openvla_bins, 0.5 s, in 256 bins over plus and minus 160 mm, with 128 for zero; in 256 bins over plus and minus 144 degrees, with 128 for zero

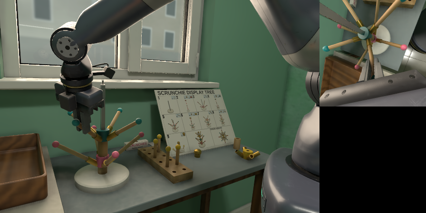R -201 54 558, -9 84 53, 88 32 -36, 11. Camera 357, 5 -98 -17

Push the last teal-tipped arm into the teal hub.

131 134 140 128 128 128 0
